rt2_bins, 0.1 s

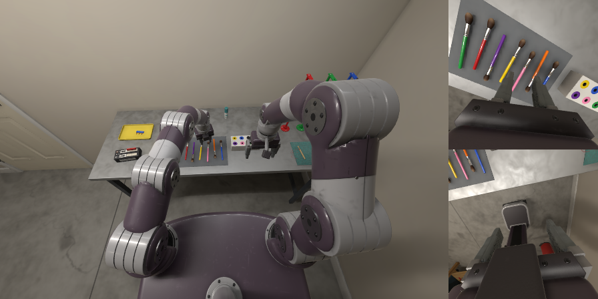R 379 -166 302, 0 0 -100, 0 -100 0, 94. L 607 76 106, 14 1 -99, 29 -96 3, 40. Camera 15 -4 883, 56 -3 -83, -5 -100 0

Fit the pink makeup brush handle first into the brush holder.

0 128 128 128 128 128 128 0 128 128 124 129 129 115 147
